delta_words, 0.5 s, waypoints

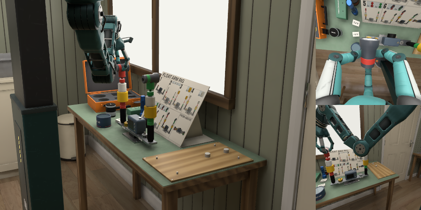R -190 328 1844, 13 99 8, 8 7 -99, 33, tips 0 -25 150, 22 13 150, -20 12 149. Base. Camera 635, 0 27 96, 100 0 0

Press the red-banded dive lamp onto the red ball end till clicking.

R right 1 up 4 away 1 tipnear 1 close 15t500534479i459476467m538478469 B500500500
